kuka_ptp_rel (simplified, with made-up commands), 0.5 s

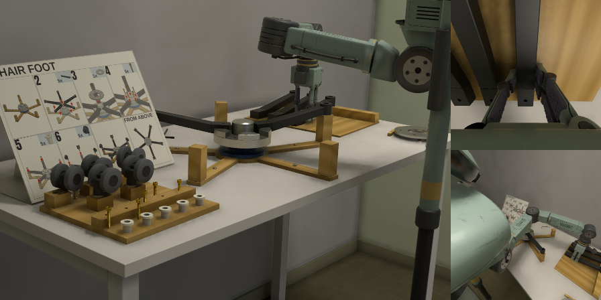R joints -23 98 94 97 83 85 12, 705 -229 31, 0 0 -100, -100 -8 0, 32. Torso joints 601. Base. Camera -555 1611 513, 63 -73 -26, -75 -66 3

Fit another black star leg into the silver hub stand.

PTP_REL {A1 -3.45, A2 3.61, A3 -4.56, A4 1.60, A5 -4.28, A6 3.87, A7 5.01}
GRIP(0.0)
